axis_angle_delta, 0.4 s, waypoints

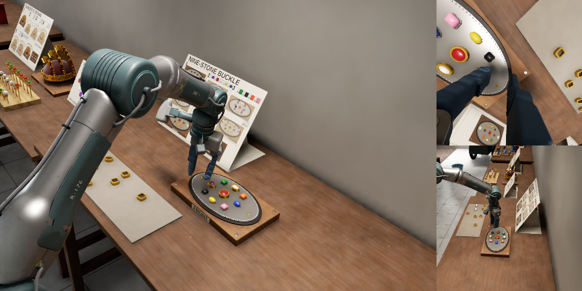R 674 119 88, -5 13 -99, -33 93 14, 35. Base. Camera -77 -452 785, 71 46 -54, 58 -81 7

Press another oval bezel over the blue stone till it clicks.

position: -2.5 14.5 0.2; rotation: 0.47 0.27 -0.84 1.1
base: 0.0 0.0 0.0
